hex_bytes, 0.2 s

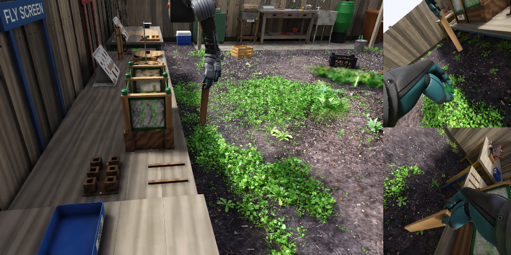R 101 560 1596, -25 94 24, 8 27 -96, 5, tips 15 37 124, 24 57 125, 7 57 124, -10 43 56. L 202 688 2116, -2 100 -8, -11 8 99, 20, tips 15 -28 125, 23 -64 125, 6 -63 125, -10 -43 56. Base. Camera 1481, 1 47 88, 100 -2 0

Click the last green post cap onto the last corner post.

800800800800800800FFF8008008008008008008008008008008008008996F17058D881E993F2D800800800800800800800800800800800800800800800
